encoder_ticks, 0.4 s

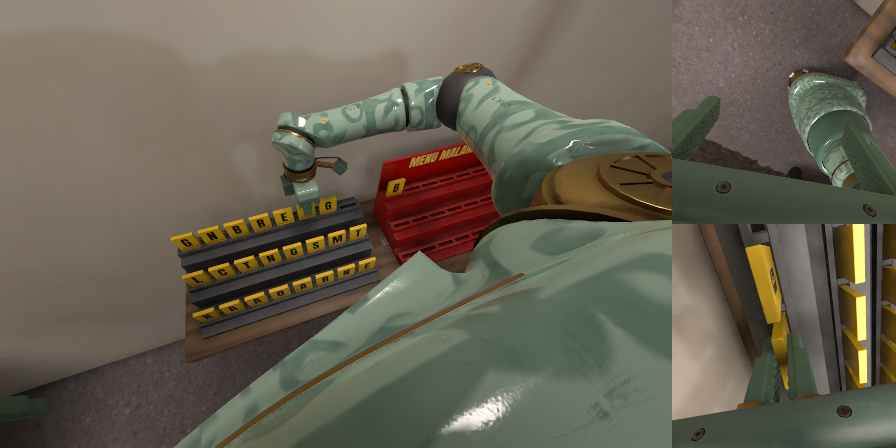R joints 77 46 -94 102 -132 92 -40, 442 -220 962, 0 1 -100, -94 33 0, 8. L joints 114 80 -119 135 115 -97 84, 312 329 1069, 0 0 -100, 0 -100 0, 110. Torso joints 429. Base. Head -38 56. Camera 94 -44 1455, 44 -34 -83, -61 -79 0
2929,2566,974,3207,550,3090,1597,8,3340,2953,693,3583,3360,945,3008,110,429,0,0,2048,1617,2684

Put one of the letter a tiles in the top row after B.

2976,2582,982,3245,568,3138,1590,0,3340,2953,693,3584,3360,944,3008,110,430,0,0,2048,1617,2684
